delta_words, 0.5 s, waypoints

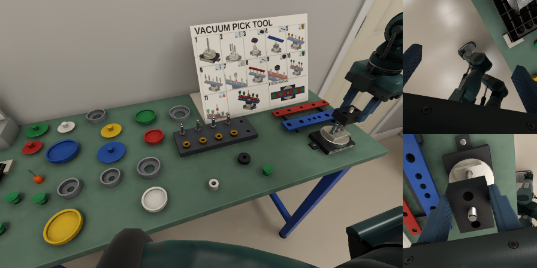R 410 333 418, 0 100 0, 32 0 -95, 44. L -524 233 -18, -1 100 1, 46 0 89, 110. Base. Head -18 45. Camera 450, 0 71 71, 100 0 0

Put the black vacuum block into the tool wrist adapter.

R down 40 tipaway 0 close 10 L right 0 cw 1 B500500500 E500500
